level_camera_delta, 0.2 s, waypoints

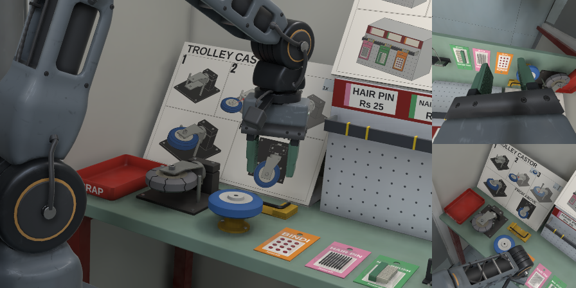R 108 338 1052, 0 100 -1, -98 0 20, 49. Camera 1342, 2 28 96, 100 -6 0

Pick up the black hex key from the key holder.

R486506561501468500478
